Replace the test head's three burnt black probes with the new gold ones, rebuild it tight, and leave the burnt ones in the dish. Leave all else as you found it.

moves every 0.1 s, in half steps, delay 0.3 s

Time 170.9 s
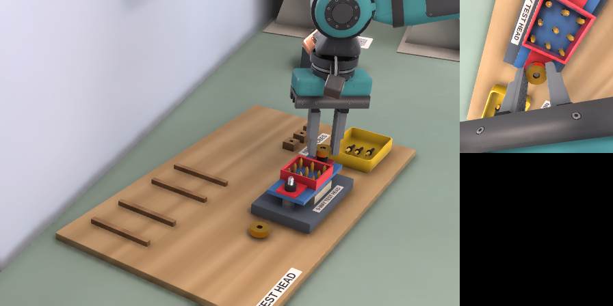C528 R544627493499600500400500510025

R502496502500638498500
R502496502500618498500
R502496502500586498500
R502496502500554500500
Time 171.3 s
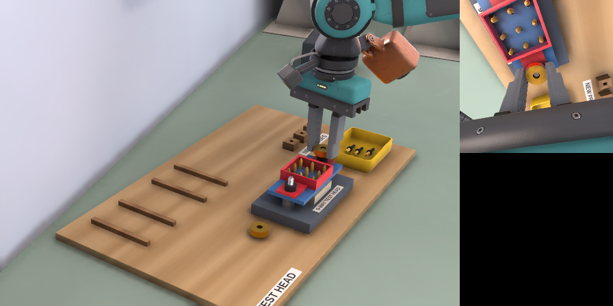C528 R544627493499600500439500579025

R502496502500528500500
R502496502500512500511
hold
hold
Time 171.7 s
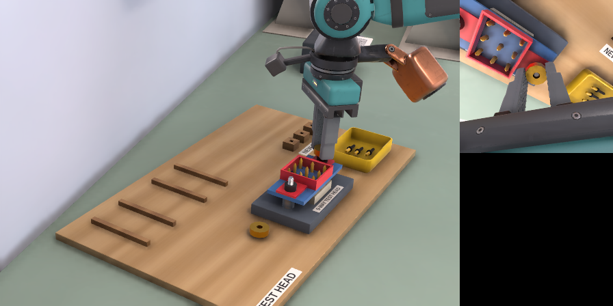C528 R544627493500600500480500598025

hold
R504498499
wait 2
R502498500500470500500
R502498500500438500500
R502498502500398500500
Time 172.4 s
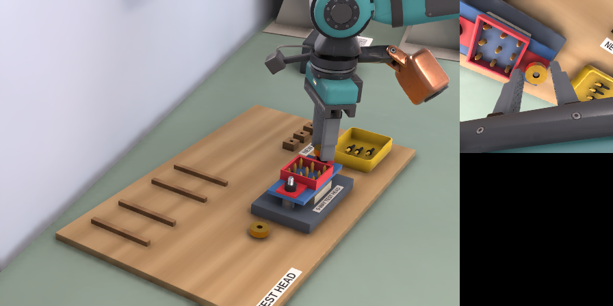C528 R544627493500600500483500599036

R502498502500372500500
R502498502500356500500
R502498500500348500500
R502496500500346500500
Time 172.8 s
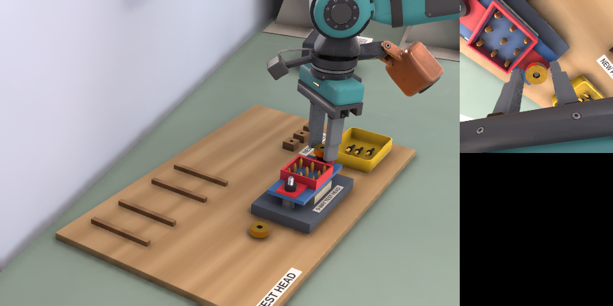C528 R544627494500600500444500583036

R502496500500344500500
R502496500500344502500
R504498499500344502500
R504498499498346502500
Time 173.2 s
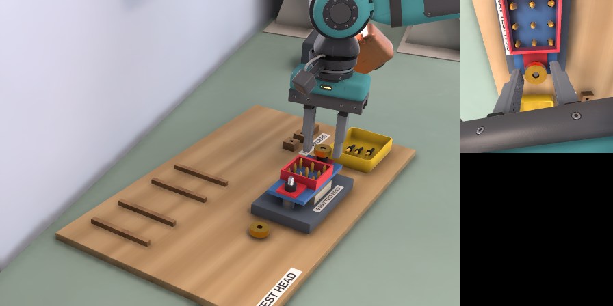C528 R544627494501600500401501517036

R504498501500346500500
R502498502500346500500
R502498502500344502500
R502498500498344502500
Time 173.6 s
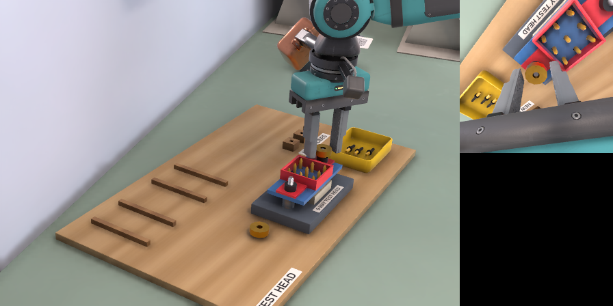C528 R544627493500600500421500439036

R502496500498344502500
R502496502498344500500
R502496502500344500500
R502498502500344500500
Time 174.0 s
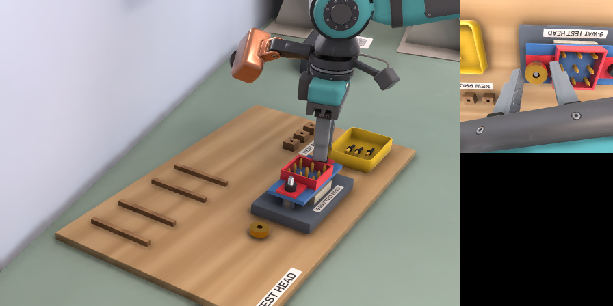C528 R544627493500600500491500400036

R502498500500346500500
R502498500498346500500
R502498500498346500500
R502498502498344500500
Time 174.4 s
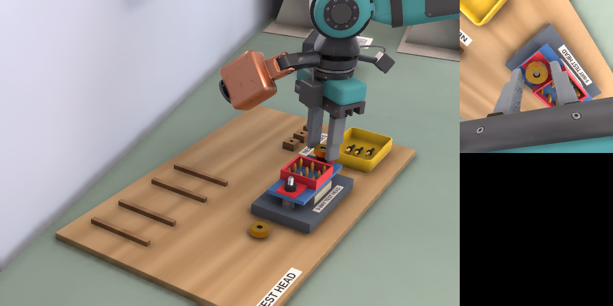C528 R544627493500600501567500426036

R502496502500344500500
R504496501500344500500
R504496499500348500500
R502498500500360500500
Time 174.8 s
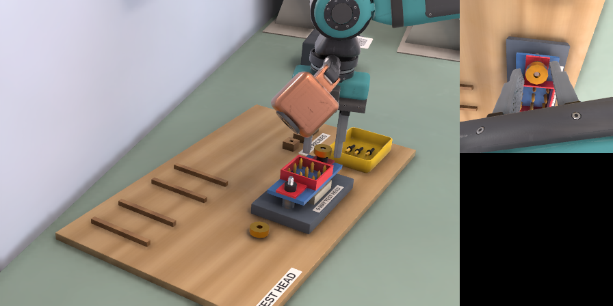C528 R544627494499600500600501499036

R502498500500382498500
R502498500500418498500
hold
hold
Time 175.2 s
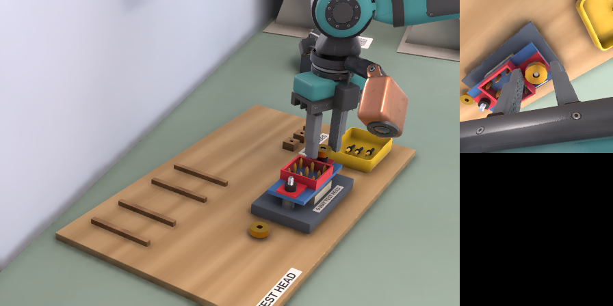C528 R544627493499600500573501569036

R502498502500494500464
hold
hold
hold
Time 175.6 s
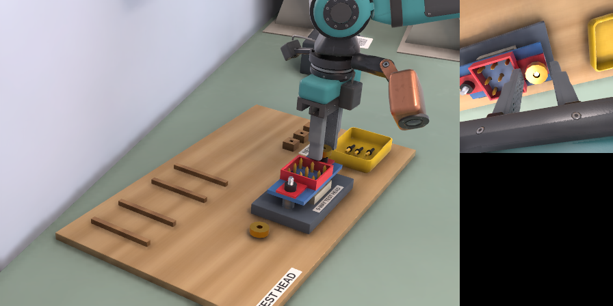C528 R544627493500600500558500582028

R502498500500506502500
R502498500500528502500
R502498500500558500500
R502498500500594500500
R502498502500620500500
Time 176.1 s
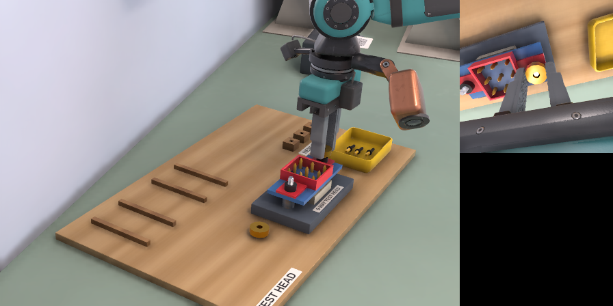C528 R544627493500600500560500580025

R502498502500634500500
R502498502500642500500
R502498502502644500500
R502498500502646500500
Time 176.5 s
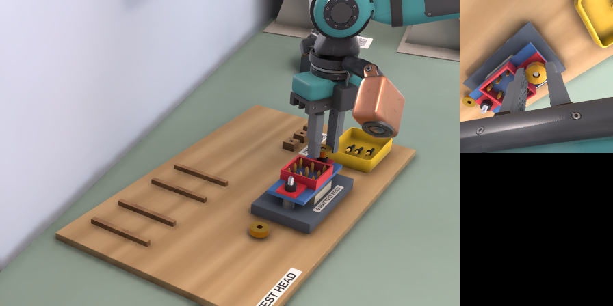C528 R544627493500600500593500536025

R502498500500646500500
R502498500500646500500
R502498500500646500500
R502498502500642500500
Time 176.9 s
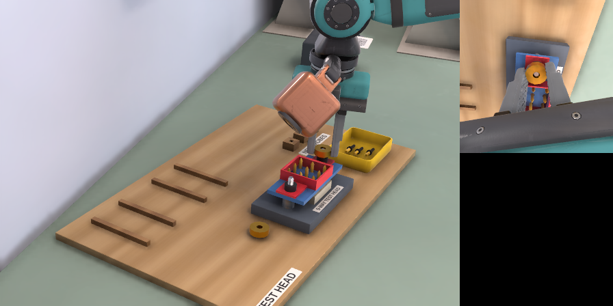C528 R544627493500600500592500461025

R502498502500630500500
R502498502500610500500
R502498500500576500500
hold
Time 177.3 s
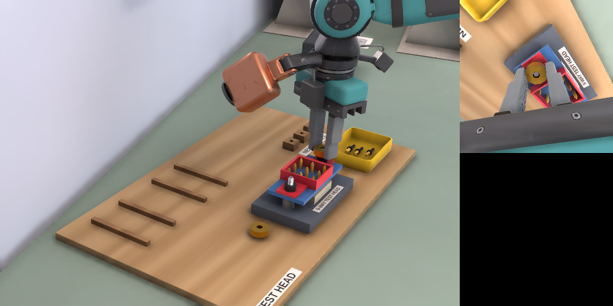C528 R544627493500600500541500409025

hold
hold
hold
R502498502500502500500
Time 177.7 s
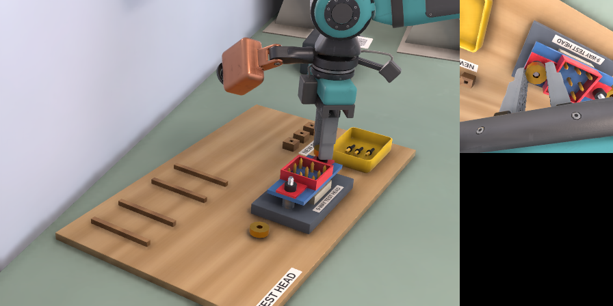C528 R544627493500600500510500400025

hold
R502498502500506500500
R502498502500522500500
R502498500500546500500
R502498500500574500500
R502498500500592500500
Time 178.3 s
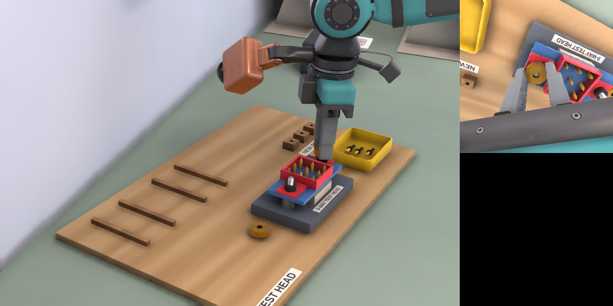C528 R544627493500600500506500400025

R502498500500596500500
R502498502500586500500
R502498502500562500500
hold
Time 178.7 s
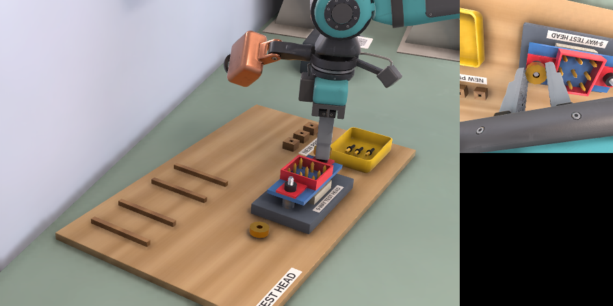C528 R544627493500600500472500404025

hold
hold
hold
hold
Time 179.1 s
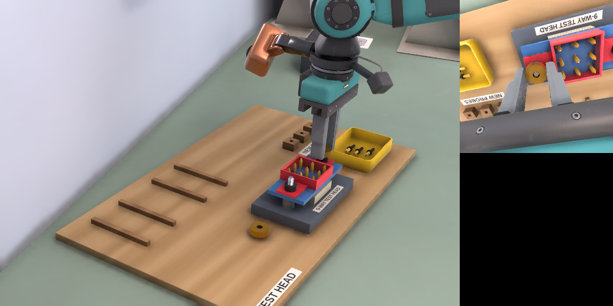C528 R544627494500600500444500417026

R502498500500504500510
hold
hold
hold
hold
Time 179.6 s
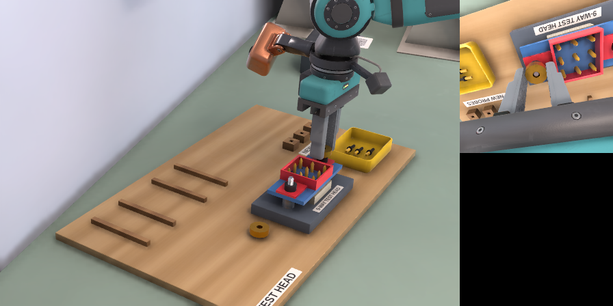C528 R544627494500600500443500418036

R504496501500500500500
hold
hold
R502498500
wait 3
R502480500500498500500
R499464496500496500500
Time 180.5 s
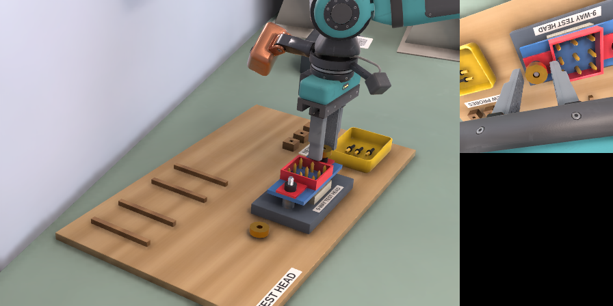C528 R544627493500600500442500418036

R481458471500486500500
R462464441500474500500
R441478414500462500500
R431490402500456500500
R428496394500452500500
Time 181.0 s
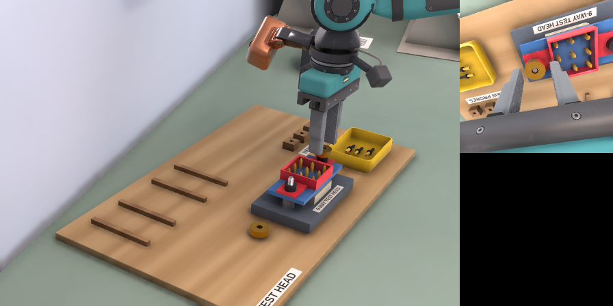C528 R543622492500600500445500416036

R427502392498450500500
R427506392498450500500
R430512396498450500500
R441538414498450502500
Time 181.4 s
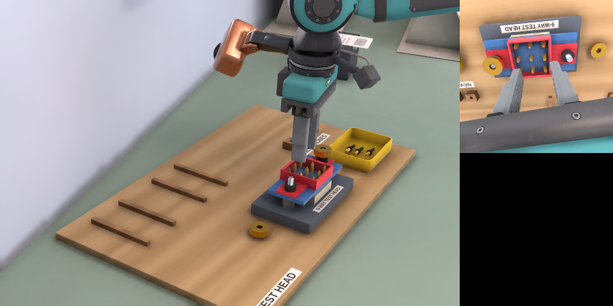C528 R532621477500600501466501406036

R457564436498452502500
R475574462498458502500
R489570482498466500500
R499546492
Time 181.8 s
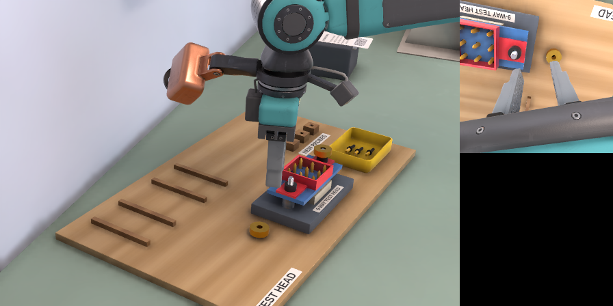C528 R520626461500600500495500400036

hold
hold
hold
hold
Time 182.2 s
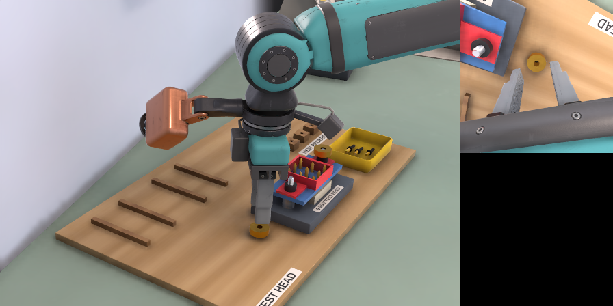C528 R519635458500600500510500401036

R502508502
R502518502
R502526502
R502528502
R502522502
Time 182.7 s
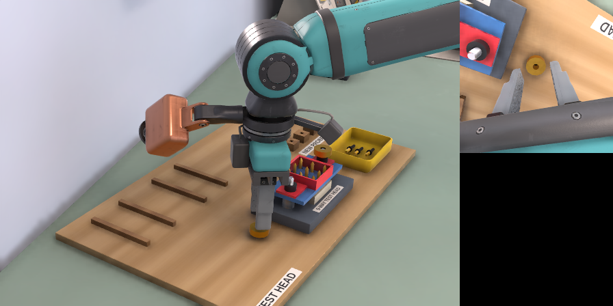C528 R519636458500600500510500401036

R502514500
R502506500
hold
hold
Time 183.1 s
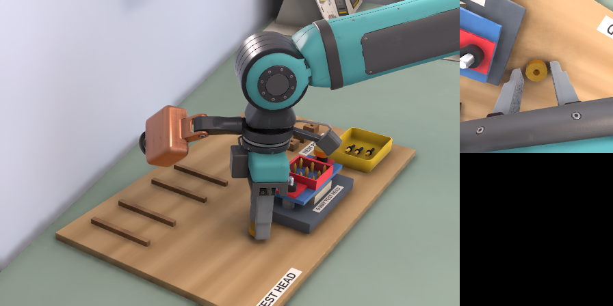C528 R519640458500600500510500401036

R502498502500500500464
hold
hold
hold
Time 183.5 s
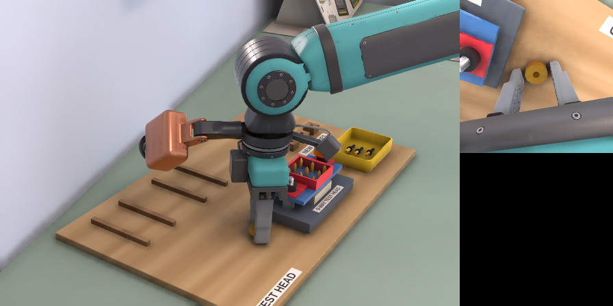C528 R519641458500600500510500401035

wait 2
R502484500500496502500
R502470500500492502500
R504456499500478502500
R504448499500466500500
R502446502500456500500
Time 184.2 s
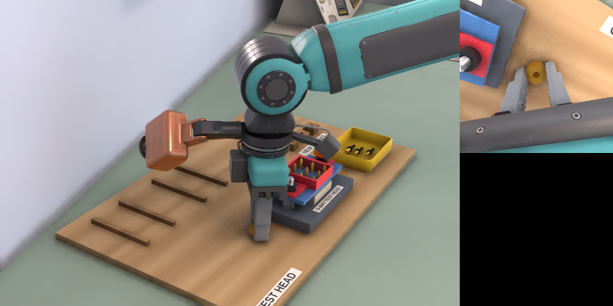C528 R519640458500600500511500401025

R502444502500450500500
R502444502500448500500
R504444501500446500500
R507444503500446500500
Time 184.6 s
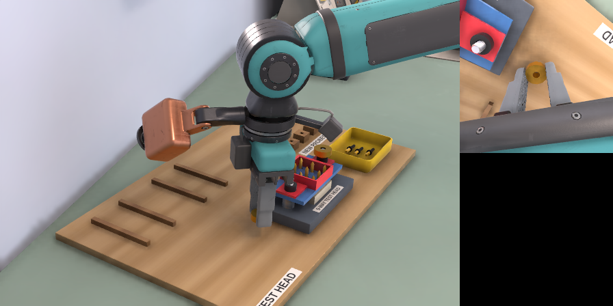C528 R519633458500600500528500404025

R509446507500446500500
R517456517500446500500
R525466526500446500500
R530478534500446500500
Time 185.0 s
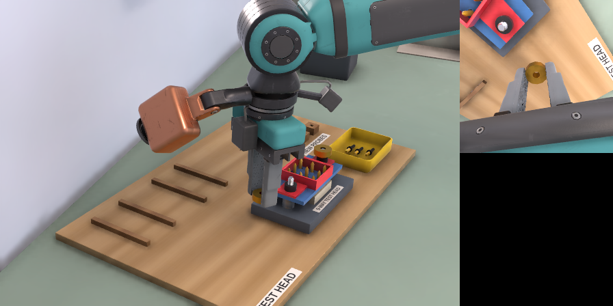C528 R519625459500600500554500416025

R535488537500446500500
R537494538500446500500
R537500540500448500500
R537502538500456500500
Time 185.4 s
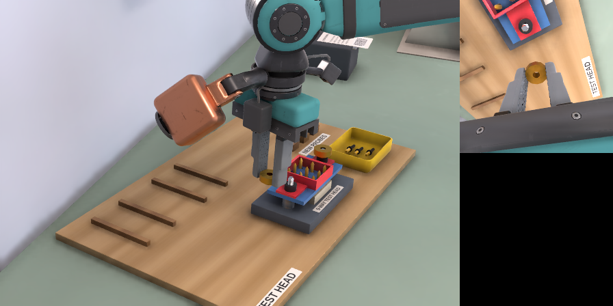C528 R522621462500600500576500435025

R532502535500464500500
R524502524
R514500514500488500500
hold
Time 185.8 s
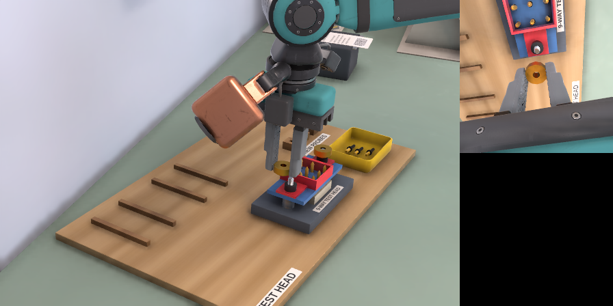C528 R527621468500600500590500457025

hold
hold
hold
R504502501
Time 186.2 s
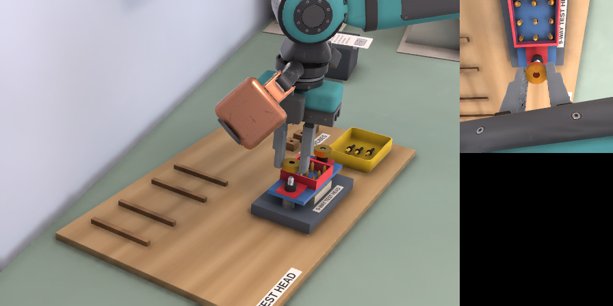C528 R530621470500600500593500464025

R504510501
R504516501
R502518500
R502518500
R502516500
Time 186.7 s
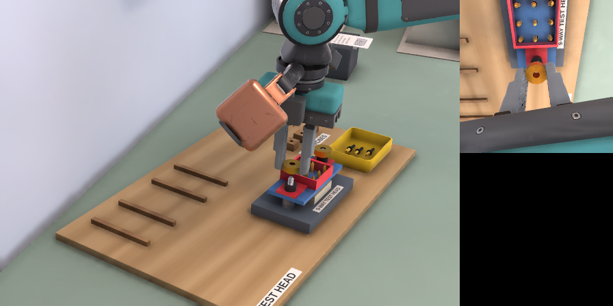C528 R530623471500600500593500464025

R502512500
hold
hold
hold
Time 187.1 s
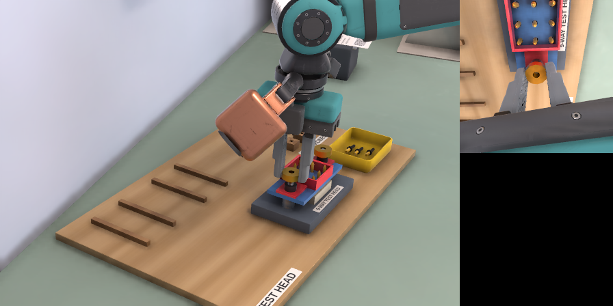C528 R530626470500600500593500464025

R502502502500528500500
R502502502500558500500
R502502502500594500500
R502502500500620500500
R502502500500636500500
R502502500500642500500
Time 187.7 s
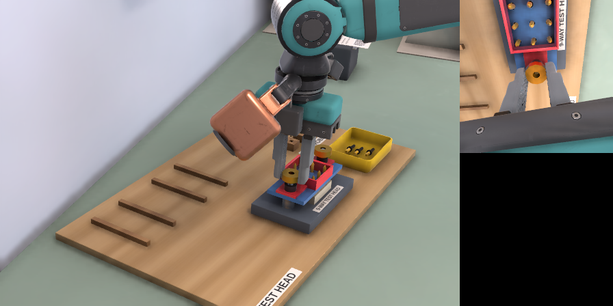C528 R530626470500600500587500450025

R502502500500646500500
R502502500500646500500
R502502500500646500500
R502502500500646500500
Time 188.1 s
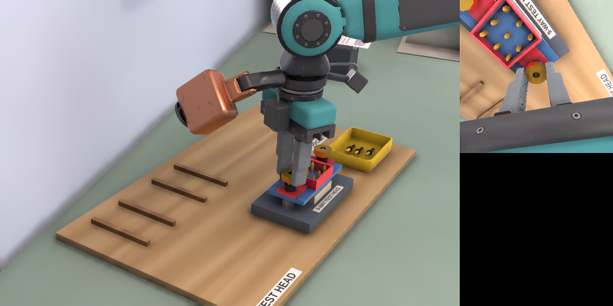C528 R530626470500600500534500406025

R502502500500646500500
R502500500500648500500
R502500500500648500500
R502500500500648500500
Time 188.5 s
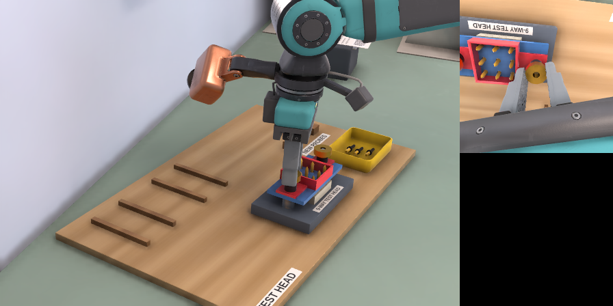C528 R530626471500600500459500409025

R502500502500646500500
R502500502500646500500
R502500502500646500500
R502500502500648500500
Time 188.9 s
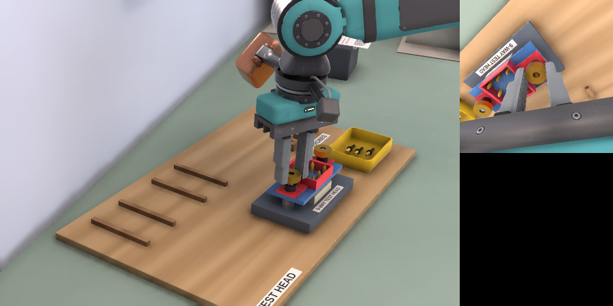C528 R530626471500600500407500464025

R502500500500648500500
R502500500500644500500
R502500500500632500500
R502500502500614500500
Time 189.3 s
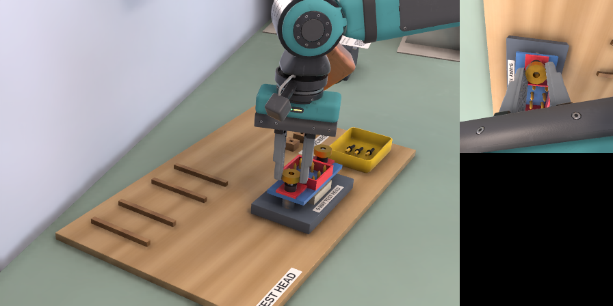C528 R530626471500600500408500539025

R500500502500582500500
R500500502500552500500
hold
R500500502500512500511
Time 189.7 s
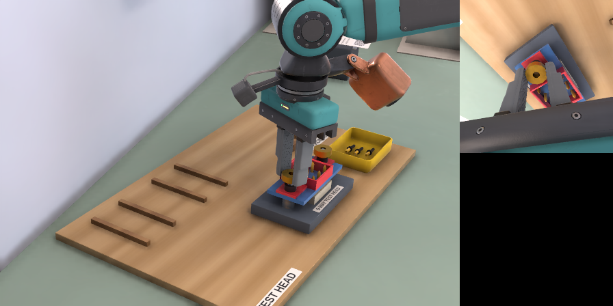C528 R530626471500600500453500588025

hold
hold
hold
hold
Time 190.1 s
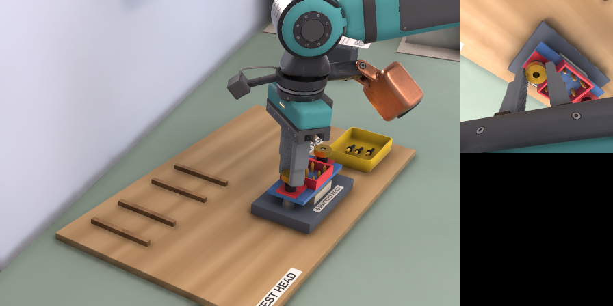C528 R530626471500600500468500595036

hold
R504496499500472500500
R504496499500438500500
R504496499500398500500
R502498500500372500500
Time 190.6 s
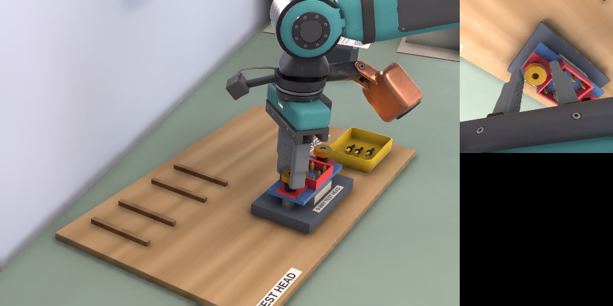C528 R530626471500600500466500594036

R502498502500356500500
R502498502500350500500
R502496502500346502500
R502496500500344502500
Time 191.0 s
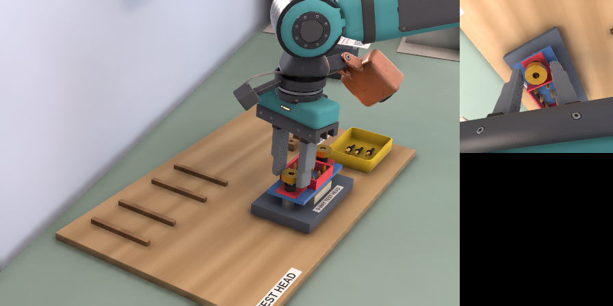C528 R530626471500600500419500559036

R502496500500344502500
R504496499500344500500
R504496499500344500500
R504496501500344500500
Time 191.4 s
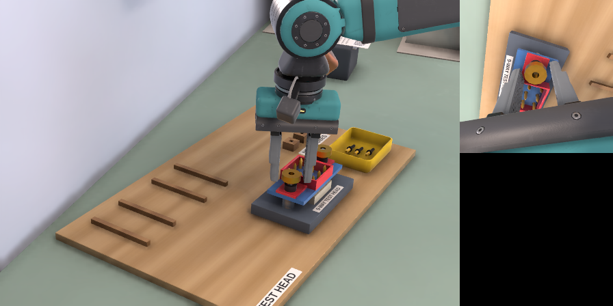C528 R530626471500600500404500471036

R502498502498346502500
R502498502498346502500
R502498500498346500500
R502496500500344500500
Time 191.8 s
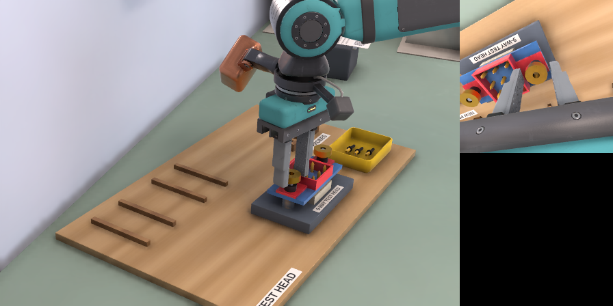C528 R530626471500600500447501415036

R502496500500344500500
R502496502498344500500
R502496502498344500500
R502496502498344500500
